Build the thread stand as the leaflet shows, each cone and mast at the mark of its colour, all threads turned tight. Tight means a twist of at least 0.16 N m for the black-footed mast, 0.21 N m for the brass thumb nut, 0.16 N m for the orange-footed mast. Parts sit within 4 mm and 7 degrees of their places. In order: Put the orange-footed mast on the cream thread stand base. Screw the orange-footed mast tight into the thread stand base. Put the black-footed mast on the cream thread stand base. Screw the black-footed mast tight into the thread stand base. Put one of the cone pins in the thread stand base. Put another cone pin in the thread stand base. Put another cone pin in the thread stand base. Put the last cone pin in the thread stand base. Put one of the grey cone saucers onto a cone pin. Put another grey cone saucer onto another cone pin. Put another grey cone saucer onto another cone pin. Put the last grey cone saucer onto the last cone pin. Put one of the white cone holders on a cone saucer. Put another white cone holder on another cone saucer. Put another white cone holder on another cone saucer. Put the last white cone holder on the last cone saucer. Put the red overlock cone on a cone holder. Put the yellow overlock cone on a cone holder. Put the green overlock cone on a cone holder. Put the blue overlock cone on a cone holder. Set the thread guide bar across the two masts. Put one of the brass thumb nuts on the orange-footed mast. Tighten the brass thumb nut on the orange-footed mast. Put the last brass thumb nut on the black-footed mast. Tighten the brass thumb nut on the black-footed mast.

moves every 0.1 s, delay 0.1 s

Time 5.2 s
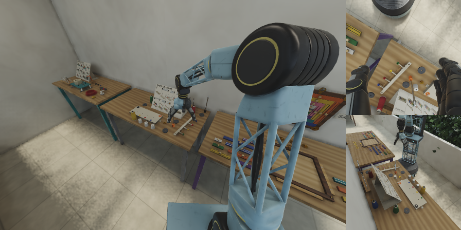C540 R517637406500600500400500503152t500408676i530590678m500590678r470590678e551516307

hold
B500500502
B501500508
B502500517
B503500527
R499500500 B504500535
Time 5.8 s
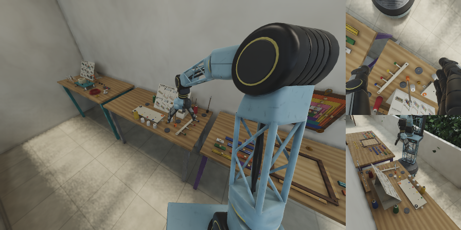C540 R517637406500600500400500503152t500408676i530590678m500590678r470590678e551516307

B505500542
R499500500 B506500549
R499500499 B507500556
B507500562
B508500567
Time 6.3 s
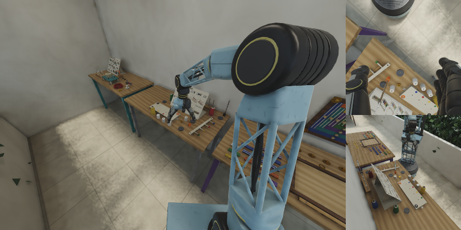C540 R517637406500600500400500503152t500408676i530590678m500590678r470590678e552516307

B508501571
R499500500 B509501574
B509501576
B509501578
B509501578
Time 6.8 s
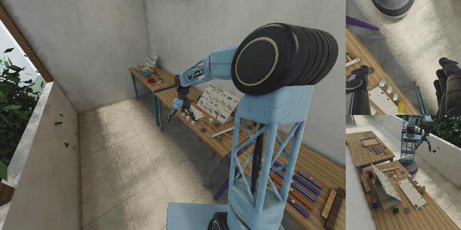C540 R517637406500600500400500503152t500408676i530590678m500590678r470590678e553516307

B509501577
B509501576
B509501573
B508501569
B507501564
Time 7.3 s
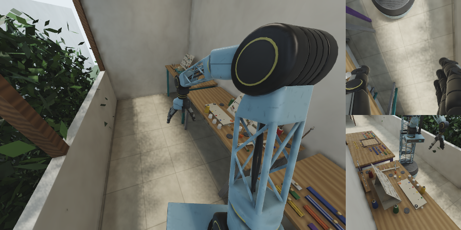C540 R517637406500600500400500503152t500408676i530590678m500590678r470590678e552516307

R501499500 B507501559
B507500554
B506500547
B504500539
R501500499 B503500531
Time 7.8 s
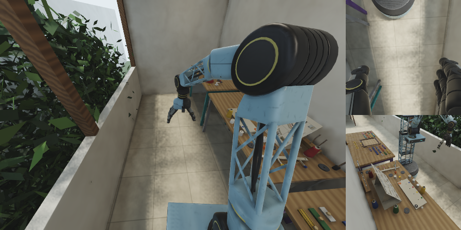C540 R517636406500600500400500503152t500408676i530590678m500590678r470590678e552516307

B503500523
R501500501 B502500515
R502500501
B504500501
B513500500
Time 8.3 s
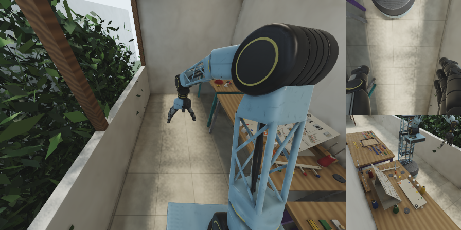C540 R518637406500600500400500503152t500408676i530590678m500590678r470590678e551516308

B523500500
B532500499
B540500499
B547500500
B554500500
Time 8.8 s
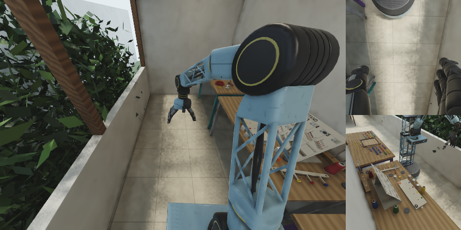C540 R517636406500600500400500503152t500408676i530590678m500590678r470590678e551516307

B560500500
B565500501
B568500501
B570500501
B570500501
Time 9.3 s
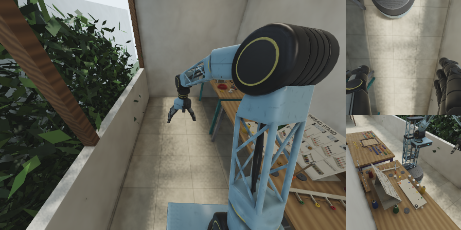C540 R517637406500600500400500503152t500408676i530590678m500590678r470590678e551516304

B569500501
B567500501
B564500501
B559500501
B553500501
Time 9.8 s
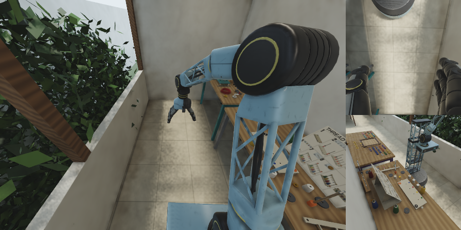C540 R517637406500600500400500503152t500408676i530590678m500590678r470590678e551516304

B546500501
B538500501
B530500501
B521500500
B511500500
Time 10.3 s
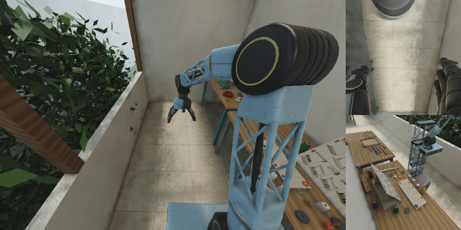C540 R517637406500600500400500503152t500408676i530590678m500590678r470590678e551516306

B503500499
B501500494
B502500486
B504500477
B505500470
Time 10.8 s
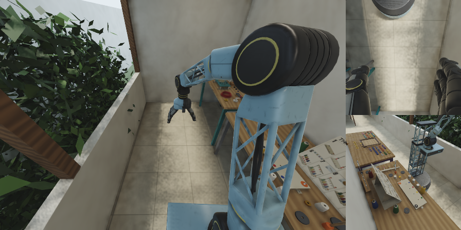C540 R517637406500600500400500503152t500408676i530590678m500590678r470590678e550516307

R501500500 B507500463
B508500456
R502500501 B509500450
B510500444
B512500438
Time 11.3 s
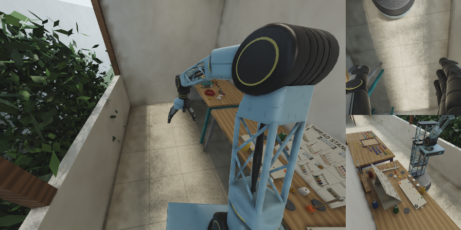C540 R518637406500600500400500503152t500408676i530590678m500590678r470590678e550516307

B513499433
B513499429
B514499427
B514499425
B515499422
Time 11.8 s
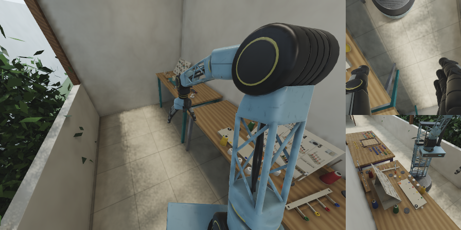C540 R518636406500600500400500503152t500408676i530590678m500590678r470590678e549516307

R501500500 B515499421
B515499421
B515499421
B515499422
B515499424
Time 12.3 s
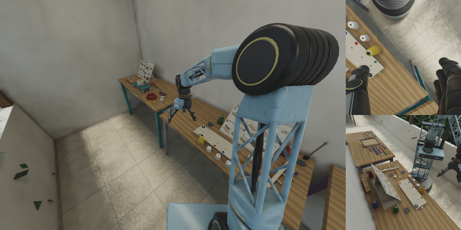C540 R518637406500600500400500503152t500408676i530590678m500590678r470590678e549516307

B514499427
B513499430
B512499435
B512499440
B511499445
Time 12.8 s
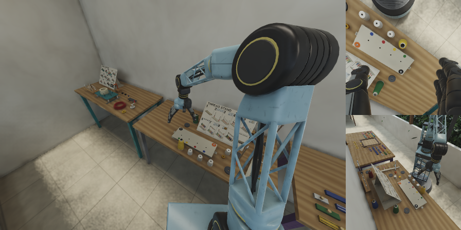C540 R518637406500600500400500503152t500408676i530590678m500590678r470590678e549516307

B509499451
B508500458
R499499499 B507500465
B505500471
R499500499 B504500478
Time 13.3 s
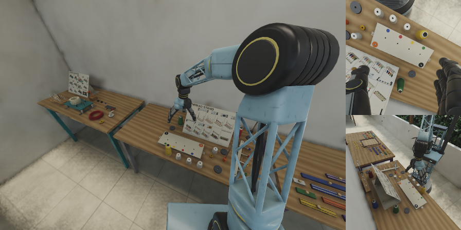C540 R518637406500600500400500503152t500408676i530590678m500590678r470590678e550516307

B503500486
R498500500
hold
hold
R501500500
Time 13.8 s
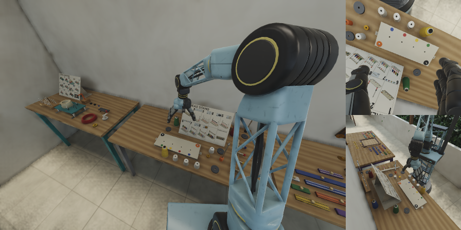C540 R517637406500600500400500503152t500408676i530590678m500590678r470590678e551516307

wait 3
Ri500502499r500502499
Ri500510495r500510495
Ri500520490r500520490
Ri500523487r500523487
Ri500524484r500524484
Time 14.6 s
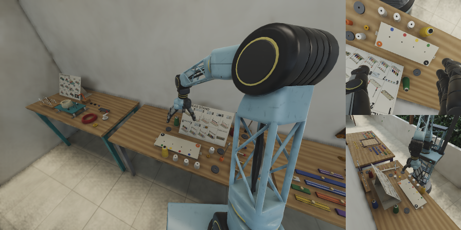C540 R517637406500600500400500503152t500408676i530600674m500590678r470600674e551516307

hold
Ri500510492r500510492
hold
hold
R507501496t500503500m500497500
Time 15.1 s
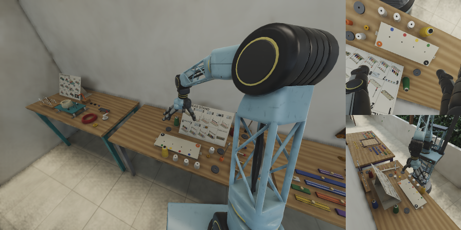C540 R517637406500600500400500503152t500407676i530625657m500590678r470625657e551516307

R517502492500499501500t500507500m500494500
R531504485500498501500t500509500m500491500
R543506480500498501500t500510500m500490500
R549507476500497502500t500510499m500490499
R551507475500497502500t500508499m500490499
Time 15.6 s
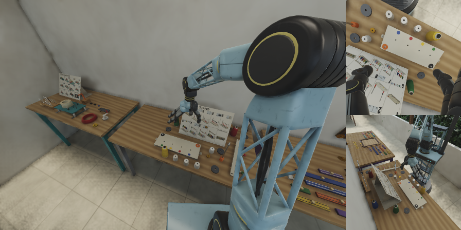C540 R530638400499600500400499501140t500417676i530625657m500580679r470625657e555513301

R552507475500497501500t500507500m500490500
R552507475500497501500t500506500m500490500
R552507476499497501500t500507500m500489500
R552507476499498501500t500507500m500488500
R551507476499498501500t500508499m500488500
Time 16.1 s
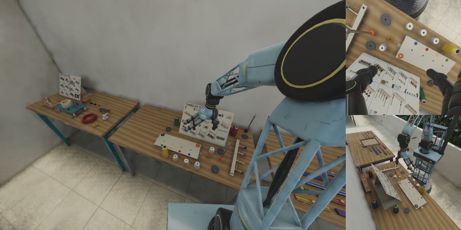C540 R560643386495600500400495494110t500429676i530625657m500562678r470625657e561509288

R551507475500497501500t500508499m500489500
R550508476500497501500t500509500m500489500
R549507476499498501500t500509500m500489500
R542506480499498500500t500509500m500488500
R533505484500498500500t500509500m500488500
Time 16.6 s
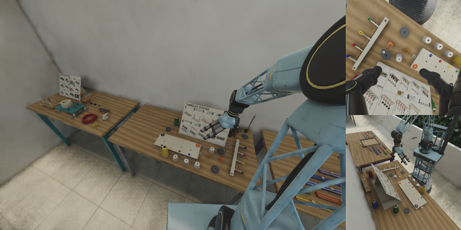C540 R585646374492600500401492490084t500439676i530625657m500547678r470625657e565509284

R522503489t500509500m500488500
R514501493t500510500m500488500
R507501497t500511500m500488500
Rt500512500m500495500
R500500501499500500500t500512500m500495500
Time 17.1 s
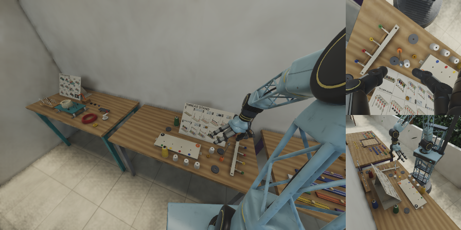C540 R596648368492600500401492488053t500453676i530625657m500529678r470625657e568509283

Rt500512500
Rt500512500
hold
Rt500502499i500498502m500495499r500498502
Rt500505498i500496504m500488496r500496504
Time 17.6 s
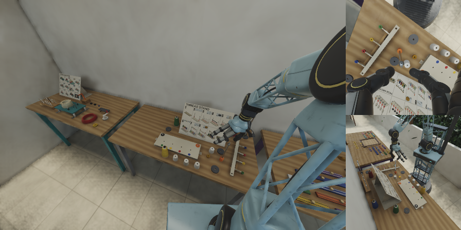C540 R596648368492600499401492488032t500469676i530625657m500524678r470625657e568509283

R500503499t500502500i500500499m500501500r500500499
R501511499t500504500i500501499m500504501r500501499
R501524500t500499501m500504502
R501541501t500506498i500497502m500490496r500497502
R500552500t500501500i500500499m500499500r500500499
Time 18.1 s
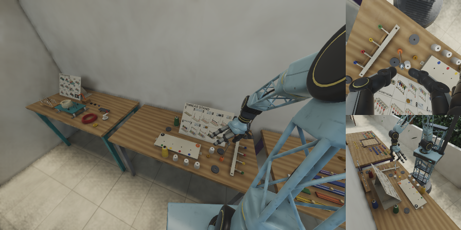C540 R596653368492600499401492488026t500473675i530625657m500522678r470625657e570510287

R500550500t500503501i500501499m500501501r500501499
R500541499t500502501m500505502
R500527499t500503501m500503501
R500516500t500505498i500498502m500491497r500498502
Rt500500501i500500501m500501500r500500501
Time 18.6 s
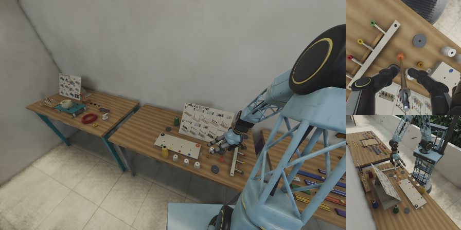C540 R596676368492600498401491488021t500476676i530625657m500521678r470625657e578516302

R500502500t500502500m500498500
Rt500499501m500504502
Rt500501500
Rt500501500i500501499m500500501r500501499
Rt500505500m500496500
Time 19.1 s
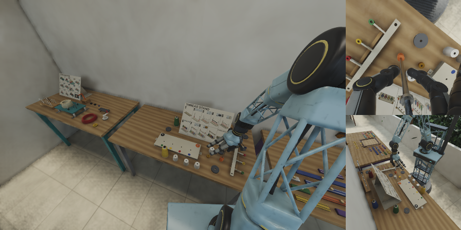C540 R596678368492600499401492488019t500478676i530623658m500520678r470623658e579517303

Rm500495500
Rt500505500m500495500
R499499499t500505500m500495500
Rt500505500m500495500
R500500500t500501500m500498500
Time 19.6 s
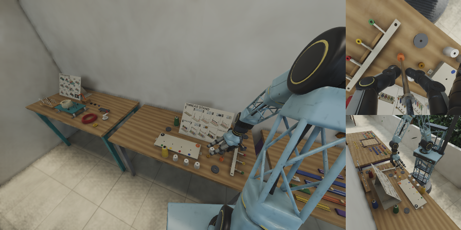C540 R596678368492600499401492488008t500483676i530623658m500514678r470623658e579516303

Rt500509496i500499500m500485493r500499500
Rt500518491i500496503m500471484r500496503
Rt500526486i500493506m500461476r500493506
Ri500494505r500494505
Rt500525487i500495504r500495504
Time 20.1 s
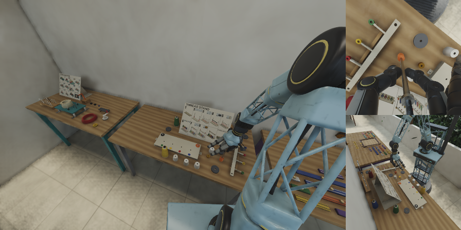C540 R596678368492600499401492488003t500485675i530616665m500512677r470616665e579517303

Ri500495503r500495503
Ri500496503r500496503
Ri500497502r500497502
Ri500495503r500495503
Ri500498501r500498501
R500498500i500498501r500498501
R500492500500498500500i500497502r500497502
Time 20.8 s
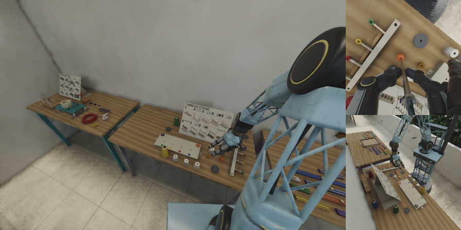C540 R596678368492600499401492488003t500486675i530606671m500512677r470606671e579517303

R498484500500495500500
R491481501500488500500
R482482502500480500500
R471488505500475500500i500501499r500501499
R460494507500472500500
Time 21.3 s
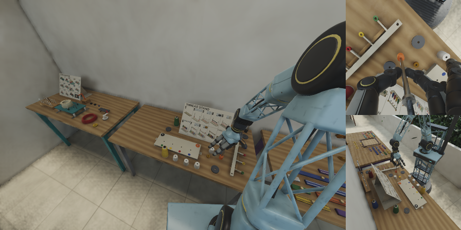C540 R591670369492600497406492466003t500486675i530603673m500512677r470603673e575514297

R457497510500471500500
R458497513500471500500i500498501r500498501
R463498518500471500500
R466498523500471500500i500496502r500496502
R471498528500472501500
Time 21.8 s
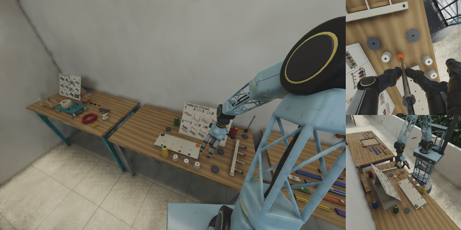C540 R571669375495600494434493426003t500486675i530603673m500512677r470603673e571514301

R475497532500473501500
R479498533500475501500i500497501r500497501
R482498530500478500500
R487498524501483500500
R490498519501487500500i500497501r500497501
